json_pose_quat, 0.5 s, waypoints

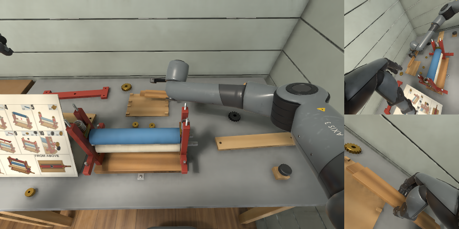R 704 -6 63, 0 0 -100, 100 -4 0, 36, tips 16 17 124, 26 69 124, 6 70 124, -15 69 121. L 372 349 444, 1 -1 -100, -82 57 -1, 96, tips 17 13 122, 29 -106 123, 6 -107 125, -18 -107 121. Base. Head 0 50. Camera 128 0 600, 64 0 -77, 0 -100 0
{"right": {"position": [0.704, -0.006, 0.063], "rotation": [0.001, 0.720, 0.694, 0.001], "gripper": 0.036, "thumb": [0.016, 0.017, 0.124], "index": [0.026, 0.069, 0.124], "middle": [0.006, 0.070, 0.124], "ring": [-0.015, 0.069, 0.121]}, "left": {"position": [0.372, 0.349, 0.444], "rotation": [0.001, -0.463, 0.886, -0.004], "gripper": 0.096, "thumb": [0.017, 0.013, 0.122], "index": [0.029, -0.106, 0.123], "middle": [0.006, -0.107, 0.125], "ring": [-0.018, -0.107, 0.121]}, "base": [0.000, 0.000, 0.000], "head": [-0.002, 0.881]}

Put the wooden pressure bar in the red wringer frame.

{"right": {"position": [0.703, -0.006, 0.251], "rotation": [-0.001, 0.717, 0.697, -0.001], "gripper": 0.021, "thumb": [0.020, 0.050, 0.114], "index": [0.024, 0.052, 0.119], "middle": [0.006, 0.060, 0.120], "ring": [-0.015, 0.065, 0.120]}, "left": {"position": [0.370, 0.349, 0.444]}}
